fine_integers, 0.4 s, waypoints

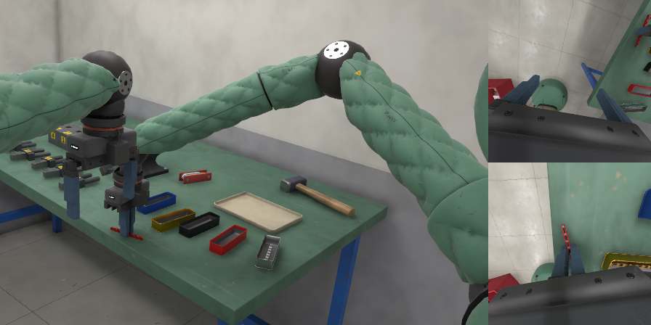R 889 -357 12, 0 0 -100, 13 -99 0, 6. L 727 -138 211, 0 0 -100, 0 -100 0, 110. Camera 171 356 540, 48 -82 -31, -84 -53 11
88920,-35673,1227,-31332,-2082,-12,642,72712,-13785,21112,-31392,-1,28,11000

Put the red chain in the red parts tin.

88973,-35731,2793,-31320,-2147,-2,41,72725,-13809,21097,-31403,2,12,11000
